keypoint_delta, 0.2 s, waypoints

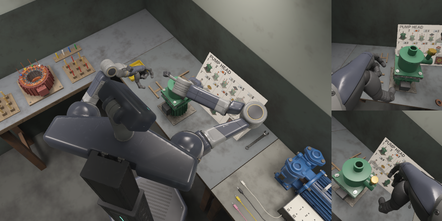R 75 1151 799, -11 99 9, 64 0 77, 40, tips 15 9 116, 15 85 118, 6 44 73, -10 40 65, -21 39 58. L -129 1194 898, 50 82 -28, -50 1 -86, 41, tips 15 -8 117, 15 -85 118, 7 -44 74, -10 -40 66, -21 -39 59. Base. Camera 1466, -3 86 52, 100 3 0

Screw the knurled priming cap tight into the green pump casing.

R507483481496501496502501503t500499501i500501500m499500501r500500501l500500501 L500499500502501503497501495t500500500i500500500m500500500r500500500l501500500 B500500500
